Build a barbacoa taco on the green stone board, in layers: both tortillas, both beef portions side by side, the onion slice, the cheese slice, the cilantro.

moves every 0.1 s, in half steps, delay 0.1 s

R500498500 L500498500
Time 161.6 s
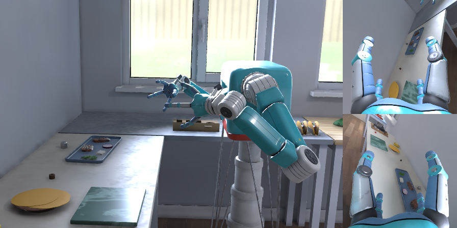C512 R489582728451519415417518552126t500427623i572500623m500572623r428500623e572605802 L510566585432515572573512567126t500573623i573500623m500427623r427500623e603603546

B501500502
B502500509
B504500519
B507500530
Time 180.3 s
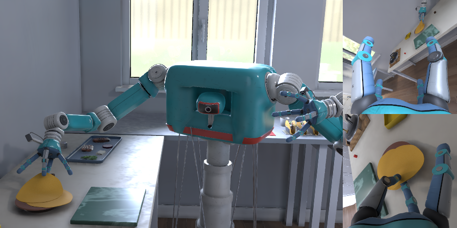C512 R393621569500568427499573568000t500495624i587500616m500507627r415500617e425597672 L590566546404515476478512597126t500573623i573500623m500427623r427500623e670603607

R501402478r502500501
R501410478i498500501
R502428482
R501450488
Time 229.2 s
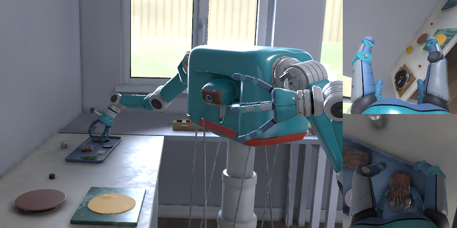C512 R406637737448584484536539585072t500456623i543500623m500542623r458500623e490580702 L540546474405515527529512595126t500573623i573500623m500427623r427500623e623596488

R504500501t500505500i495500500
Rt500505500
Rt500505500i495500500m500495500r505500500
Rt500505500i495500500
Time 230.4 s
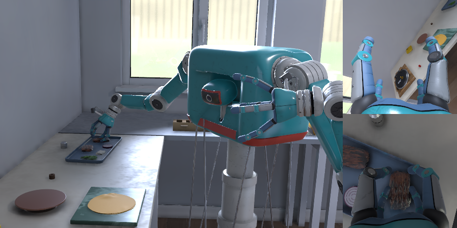C512 R406637737448584484536538585057t500468623i531500623m500539624r460500624e490580702 L540546474405515527529512595126t500573623i573500623m500427623r427500623e623596488

Rt500499500r506500499
Rm500494499
Rt500502500i497500500m500496499r503500500
Rt500505499i492500498m500491498r508500499
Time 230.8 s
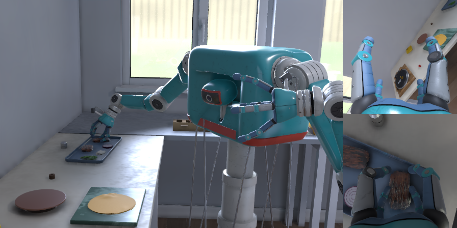C512 R406637737448584484536538585057t500468623i532500623m500539624r461500623e490580702 L540546474405515527529512595126t500573623i573500623m500427623r427500623e623596488

Rt500501500i499500500m500498499r502500500
R502498500t500503499i495500498m500491498r508500498
R502488500t500497501i505500501m500493500r507500500
R502478500m500492500r509500500
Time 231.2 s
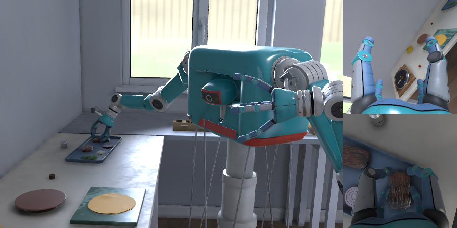C512 R407637737448584484536538585054t500470623i527500622m500538623r461500623e491580702 L540546474405515527529512595126t500573623i573500623m500427623r427500623e623596488

R500464502m500491499r510500499
R500456500r511500498
R500458500m500490498r511500498
R500468500m500489498r511500498
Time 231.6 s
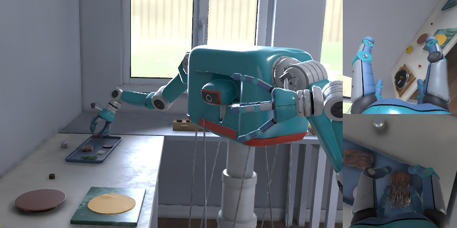C512 R407629737448584484536538585056t500468624i532500623m500538624r463500624e493580704 L540546474405515527529512595126t500573623i573500623m500427623r427500623e623596488

R500480500m500488498r512500498
Rm500487498
Rm500487497r512500497
Rm500486497r512500497
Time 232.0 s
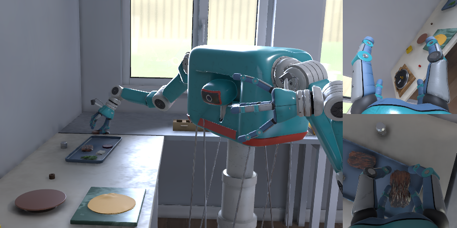C512 R407627737448584484536538585055t500468624i532500623m500536624r465500624e493580704 L540546474405515527529512595126t500573623i573500623m500427623r427500623e623596488

Rr513500497
Rm500486496r513500497
R500496498m500485496r513500496
R504482484500496500500r513500496
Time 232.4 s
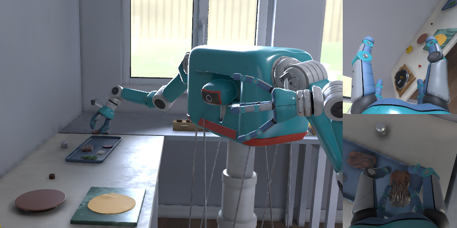C512 R407626737448584484535539585054t500468624i532500623m500535624r466500624e493580704 L540546474405515527529512595126t500573623i573500623m500427623r427500623e623596488

R510464465500492500500m500485496
R518452443500488500500r513500496
R523450421500486500500m500485495
R525462407500484500500m500485495r513500496
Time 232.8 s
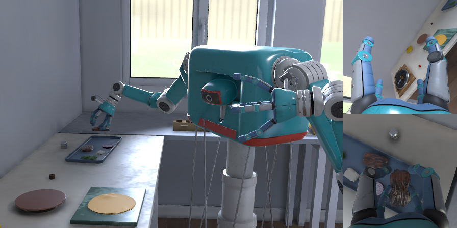C512 R410618725449584480529538588053t500468624i532500623m500534623r467500623e501584704 L540546474405515527529512595126t500573623i573500623m500427623r427500623e623596488

R527476399500482500500m500485495
R527488396500482500500m500488497
R528494394500484500500m500505502r496500502
R528498394498484500500m500511504r490500504
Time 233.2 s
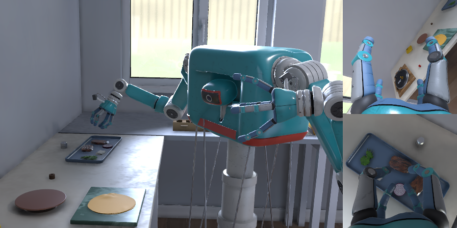C512 R416615703452584474518538591041t500468624i532500623m500522620r478500620e508592700 L540546474405515527529512595126t500573623i573500623m500427623r427500623e623596488

R528498394498484500500r490500503
R527498396500484500500e521522480
R527498396500482500500
R527498396498482500500
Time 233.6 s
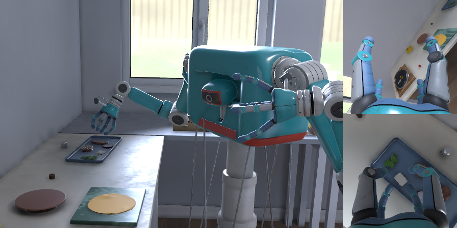C512 R422615680456584469507538592050t500468624i532500623m500532623r468500623e513597695 L540546474405515527529512595126t500573623i573500623m500427623r427500623e623597488

R526498395498484500500m500501500
R527498396500484500500
R528498394500484500500
R528498394500484500500
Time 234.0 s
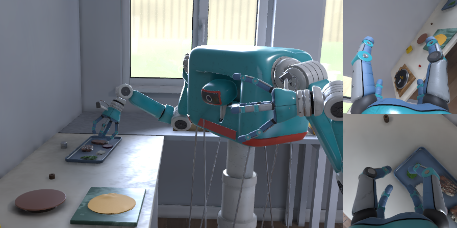C512 R428615657460584464495538592051t500468624i532500623m500532623r468500623e514601688 L540546474405515527529512595126t500573623i573500623m500427623r427500623e623597488

R528498394498484500500
R527498396498484500500
R527498396500484500500
R527498396500484500500
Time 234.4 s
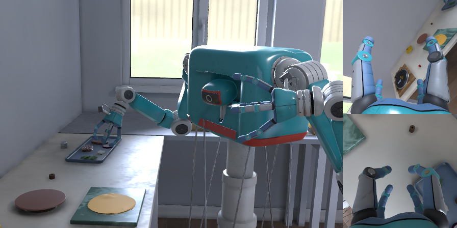C512 R434615633465584459485538591051t500468624i532500623m500532623r468500623e512605680 L540546474405515527529512595126t500573623i573500623m500427623r427500623e623597488

R527498396500484500500
R528498394500484500500
R528498394498482500500
R528498394498484500500
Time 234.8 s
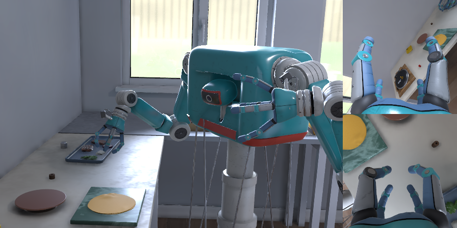C512 R440615610470584455473538588051t500468624i532500623m500532623r468500623e508608669 L540546474405515527529512595126t500573623i573500623m500427623r427500623e623597488

R527498396500484500500e476506447
R527496396500484500500e474502446
R527496396500484500500
R528498394500484500500
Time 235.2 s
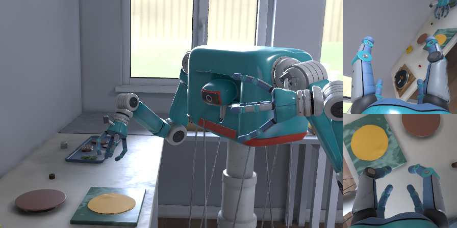C512 R447615588476584452463538585051t500468624i532500623m500532623r468500623e502609657 L540546474405515527529512595126t500573623i573500623m500427623r427500623e623596488

R528498394500484500500
R528498394498484500500
R528498394498484500500
R527500396500484500500e481488436
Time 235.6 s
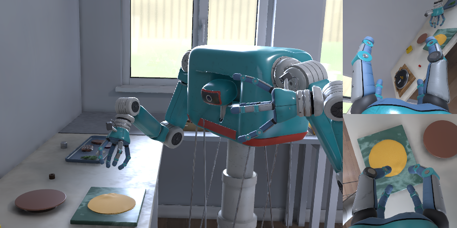C512 R453615564482584449453538580051t500468624i532500623m500532623r468500623e499608642 L540546474405515527529512595126t500573623i573500623m500427623r427500623e623597488

R527504397500484500500e482484438
R525522405500484500500e492486447
R525538415500484500500e499490454
R519542439498486500500
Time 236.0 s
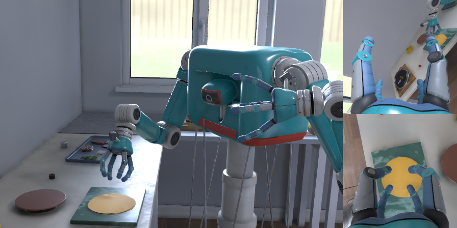C512 R458620544488584448444538574051t500468624i532500623m500532623r468500623e496605630 L540546474405515527529512595126t500573623i573500623m500427623r427500623e623597488

R511534464498490500500
R504518484
R501504496
hold
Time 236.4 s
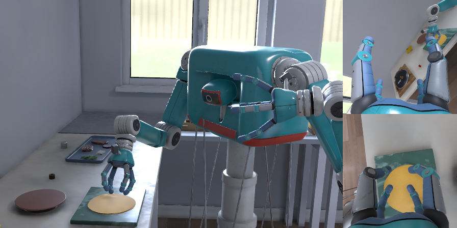C512 R460625538491584447441538571051t500468624i532500623m500532623r468500623e497604627 L540546474405515527529512595126t500573623i573500623m500427623r427500623e623597488

hold
hold
hold
hold
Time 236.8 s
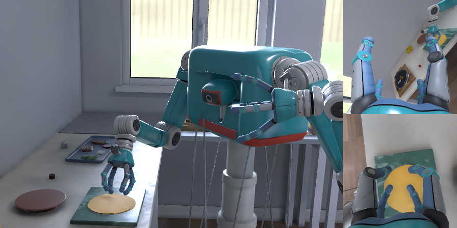C512 R460625539491584446441539571051t500468624i532500623m500532623r468500623e497604627 L540546474405515527529512595126t500573623i573500623m500427623r427500623e623597488

hold
R497480520500506500500t500492500i508500500m500508500r492500500
R492464541500514500500t500484500i516500500m500516500r484500500
R484458566500522500500t500482500i518500500m500518500r482500500
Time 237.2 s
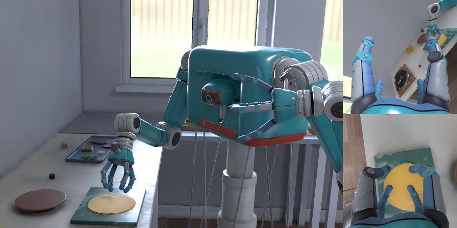C512 R459622543488584447445539574064t500460624i538500624m500538623r462500623e497605629 L540546474405515527529512595126t500573623i573500623m500427623r427500623e623597488

R477462587500526500500
R473474601500528500500
R472488606500528500500e517514564
R472496606502528500500e519512566
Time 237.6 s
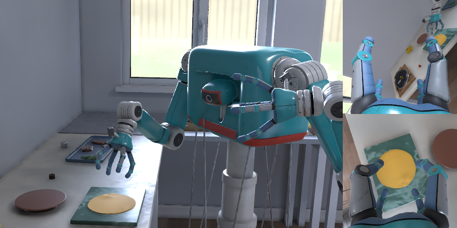C512 R453617563478584450460539583089t500448624i551500623m500551623r449500623e501608641 L540546474405515527529512595126t500573623i573500623m500427623r427500623e623597488

R472498606502528500500r499500500e524510563
R472498606500528500500e527508560
R474498609500528500500e527506560
R474498609500528500500
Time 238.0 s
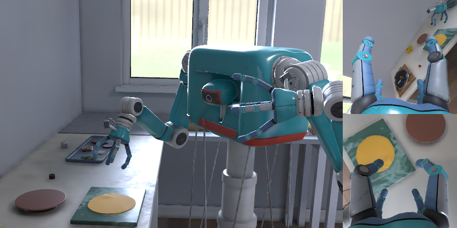C512 R447616586468584456479539590089t500448624i551500623m500551623r449500623e506610654 L540546474405515527529512595126t500573623i573500623m500427623r427500623e623597488

R472498606500526500500
R470498606502526500500
R472498606502528500500
R472498606500528500500e524494547
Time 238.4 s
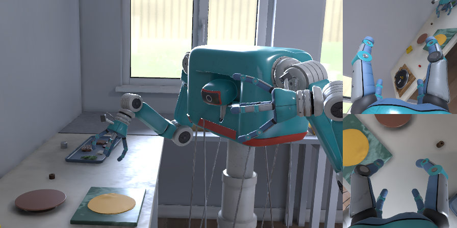C512 R440617610460584464497538592089t500448624i551500623m500551623r448500623e512610664 L540546474405515527529512595126t500573623i573500623m500427623r427500623e623597488

R472498606500528500500e519492548
R472498606502528500500e519492542
R472498606502528500500e516492535
R472498606500528500500e513492532
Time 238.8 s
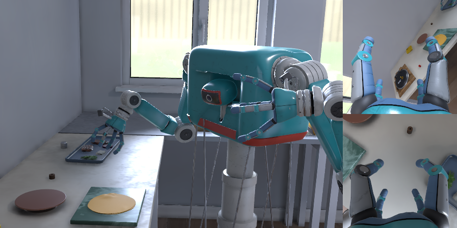C512 R434616633453584473516538591089t500448624i551500623m500551623r448500623e516608673 L540546474405515527529512595126t500573623i573500623m500427623r427500623e623596488

R472498606500528500500e511492531
R470498608500528500500e505490530
R470498608500528502500e502490527
R472498606502528500500e500490525
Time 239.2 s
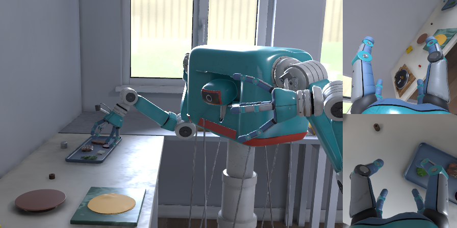C512 R427617656448584483535539585089t500448624i551500623m500551623r448500623e517606680 L540546474405515527529512595126t500573623i573500623m500427623r427500623e623597488

R472498606502528500500e494488523
R472498606500528500500e490488522
R472498606500528500500e487488521
R470498606500528500500e482486522
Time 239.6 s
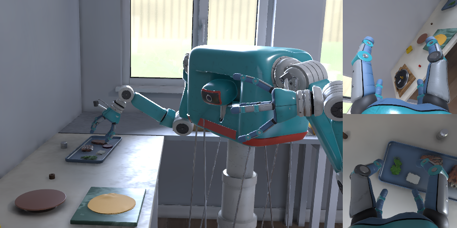C512 R421617680446584494552539576089t500448624i551500623m500551623r448500623e515603685 L540546474405515527529512595126t500573623i573500623m500427623r427500623e623597488

R470498606502528500500
R473498604502528500500
R473498604500528500500
R470502606500528500500
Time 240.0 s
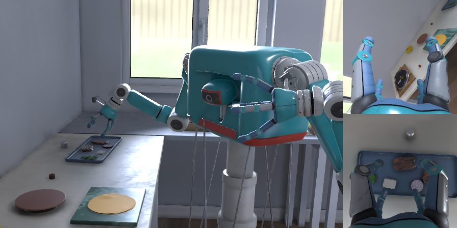C512 R414617703446584506567538564089t500448624i551500623m500551623r448500623e509600689 L540546474405515527529512595126t500573623i573500623m500427623r427500623e623597488

R471510602500528500500e469478519
R475530595502530500500e472482514
R478544583502528500500
R483546560502522500500
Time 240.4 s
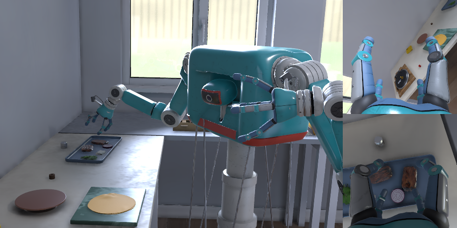C512 R409623724449584517579538549089t500448624i551500623m500551623r448500623e502596692 L540546474405515527529512595126t500573623i573500623m500427623r427500623e623597488

R489538536500514500500
R496522517500508500500
hold
hold
